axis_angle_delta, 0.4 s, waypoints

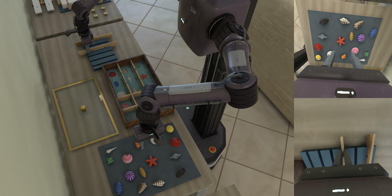R 538 -413 35, 0 0 -100, 4 -100 0, 8. L 463 360 164, 0 0 -100, 100 0 0, 50. Base. Camera 687 898 1198, -23 -57 -79, -93 37 0

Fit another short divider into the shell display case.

right position: 0.0 0.0 0.0; rotation: 0.10 -0.99 -0.13 0.1; gripper: 0.0
left position: 0.0 0.0 0.0
base: 0.0 0.0 0.0
